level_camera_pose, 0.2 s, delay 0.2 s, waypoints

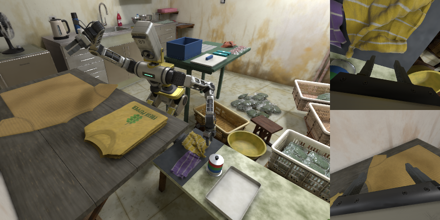R -544 253 978, -75 46 -47, -54 -1 84, 110. L 322 937 934, 11 99 -8, 63 -1 77, 52. Base. Camera 1003, -1 56 83, 100 2 0
R364563494425546453446499584110 L580734483511599492563499577052 B500500500

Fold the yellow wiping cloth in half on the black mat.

L587737497500600499572500570052
